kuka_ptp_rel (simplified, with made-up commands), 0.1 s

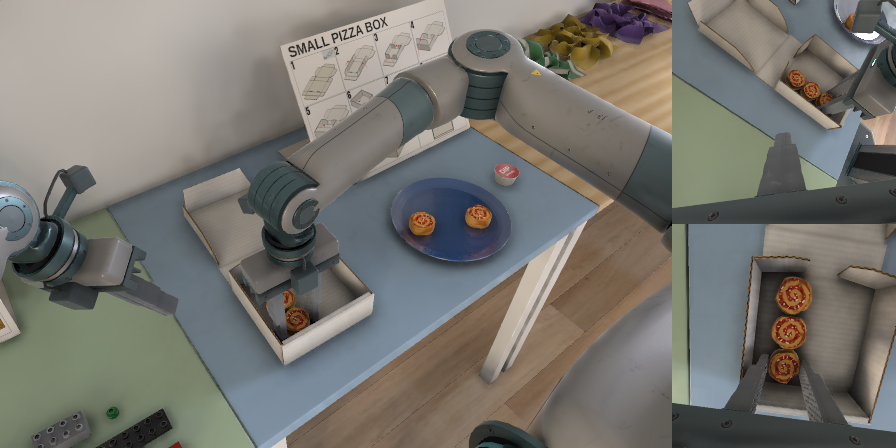R joints 96 -2 -98 100 94 -81 99, 471 139 763, 0 -1 -100, 3 -100 1, 46. L joints 81 68 -70 112 111 -82 2, 527 305 863, 2 -47 -88, -68 -65 33, 0. Torso joints 523. Base. Camera 71 332 1421, 59 -39 -71, -54 -84 1

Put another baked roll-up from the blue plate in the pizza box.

R: GRIP(45.2)
L: GRIP(0.4)
